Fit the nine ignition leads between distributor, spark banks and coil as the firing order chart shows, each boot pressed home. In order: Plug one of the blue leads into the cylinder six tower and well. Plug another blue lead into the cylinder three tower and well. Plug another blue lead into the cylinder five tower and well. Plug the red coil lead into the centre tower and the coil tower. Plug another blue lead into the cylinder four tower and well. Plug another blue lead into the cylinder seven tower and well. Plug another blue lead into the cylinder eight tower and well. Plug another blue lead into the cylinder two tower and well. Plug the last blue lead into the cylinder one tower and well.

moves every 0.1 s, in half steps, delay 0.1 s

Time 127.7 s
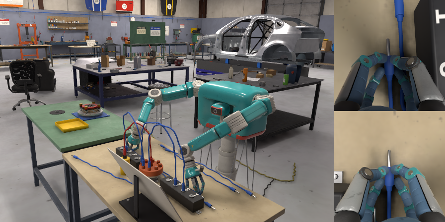C516 R443695703468585542593537496017t500489624i512500625m500520623r480500623e483614740 L542694569528585455474462411017t500510624i514500624m500480622r481500623e587608587

Rt500505496i490500494 L504504500t500493495i487500494m500510496r511500496
R506490504i489500494r507500497 L510494506t500493496i486500493m500510496r510500496
R512478508i488500494m500490496r509500497 L516484512t500492496i484500493m500511496r511500496e506478492
R518470511t500505497i491500495m500489494r511500495 L520474515t500491496i484500492m500512495r512500495e508466490
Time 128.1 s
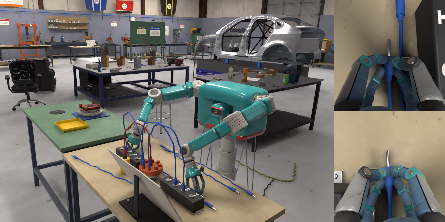C516 R444694704468585542593537496012t500492621i508500622m500517623r482500623e483613740 L543694570529585455474462411013t500508622i510500622m500482622r483500622e587607586

R525464517t500505497i491500494m500488494r512500494 L525466519t500493497m500514494r514500494e512466486
R535458525t500506497i490500494m500487494r514500494 L535456529t500493496i488500493m500515493r515500493e521456479
R543448531t500506497i489500494m500487494r515500493 L545446539t500493495i487500492m500516492r516500492
R551440534498504498500t500507496i489500493m500486493r516500492 L549440545504496502500t500492494i486500491m500517491r517500491
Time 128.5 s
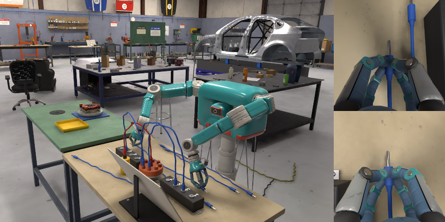C516 R449686707467585542593537496009t500493621i506500621m500516622r482500623e481607747 L549686575529585455474462411010t500505621i507500621m500482622r484500622e590599583

R549436535496510494500t500507496i487500492m500485492r517500491 L547436545508490502500t500491494i485500490m500518490r518500490
R535438527490520488500t500508495i486500491m500484491r518500490 L531438535514476506500t500491494i483500489m500519489r519500489
R521442519486532484500i485500490m500482490r519500489 L515442526522464507500t500490493i482500488m500520488r520500488
R510440514481538481500t500509494r520500489 L503440520526458511500i482500487m500521487r521500487
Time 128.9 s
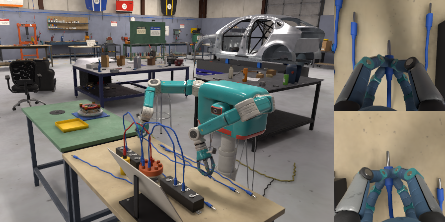C516 R459672714479590539593530481008t500494620i506500621m500516622r483500622e481597760 L558673584531590469490471405008t500504620i507500621m500483622r484500622e599587577

R506434510477538479500t500510494i483500489m500481489r521500488 L497434520526458515500t500489493i481500487m500522487r522500487
R506418504469534483500t500511493i482500487m500480488r522500487 L491418522527464521500t500489492i480500485m500523486r523500486e551460480
R504400496462528487500i481500486m500479487r523500486 L483402523527472531500t500488492i479500485m500524486r524500485e559450482
R502388486456520491500t500512492i480500485m500478486r525500485 L473386519523480539500t500487491i478500483m500525484r525500484
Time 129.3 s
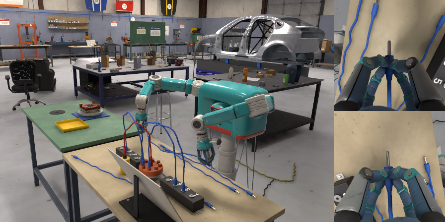C516 R460659714498597525589514456007t500494620i506500620m500515622r483500622e482592768 L556659588524597492516488402007t500504620i507500621m500483622r484500622e607582573

R499382476452512495500t500513491m500477485r526500484 L466380517519488543500i477500483m500526484r526500483
R497382468450508500500i479500484m500476485r527500483e524462549 L463382517515492548500t500487490i477500482m500526483
R495388464448508502500t500514490i478500483m500475484r528500482e523464541 L457388517513492548500
R495406456450512504500 L449404518511490548500
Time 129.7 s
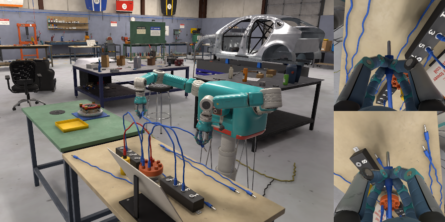C516 R459634708501599489584493446006t500495620i506500620m500515621r483500622e487584780 L547634592491599507526509404007t500504620i507500620m500483622r484500622e621572570

R496432446452518503500 L439428520511486546500t500487491
R496474434456526503500 L427464520509478544500
R494512424460532503500 L419500522507470540500e476504505
R496552418468536501500t500515489i476500481m500474483r529500480 L415534525507466532500t500486490i475500481m500527482r528500481e450512510
